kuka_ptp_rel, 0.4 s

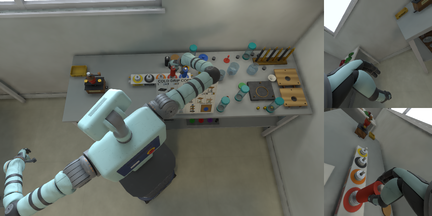R joints -27 87 -6 87 138 -30 -52, 307 -582 158, 2 -2 -100, 96 28 1, 31, tips 12 19 104, 17 62 105, 2 62 105. L joints 14 80 -38 89 85 -31 12, 434 491 141, 0 0 -100, -99 13 0, 51, tips 13 -8 105, 18 -71 106, 4 -71 105. Torso joints 349. Base. Camera -284 33 1419, 30 -26 -92, -66 -75 -1

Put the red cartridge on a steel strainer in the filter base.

R: PTP_REL {A1 2.37, A2 -1.77, A3 -1.94, A4 -1.42, A5 -1.17, A6 -0.48, A7 -0.22}
R: GRIP(15.5)
L: PTP_REL {A1 0.12, A2 -0.02, A3 -0.03, A4 0.14, A5 -0.35, A6 -0.19, A7 0.47}
